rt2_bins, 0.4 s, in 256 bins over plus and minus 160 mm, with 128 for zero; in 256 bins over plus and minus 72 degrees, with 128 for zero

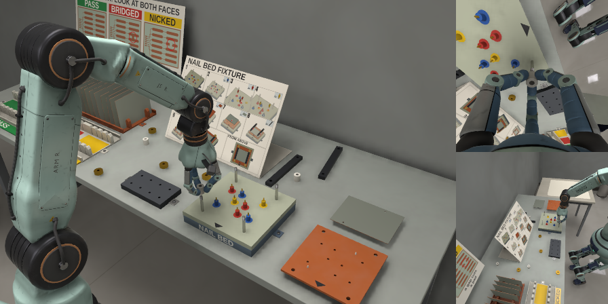R 348 -144 122, 0 0 -100, -29 96 0, 14, tips 0 -15 146, 12 7 146, -14 8 146. Base. Camera -463 -574 853, 76 32 -56, 37 -93 -4

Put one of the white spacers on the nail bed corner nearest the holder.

0 128 128 124 128 128 128 254 128 128 128 128 128 128 128 128 128 128 128 128
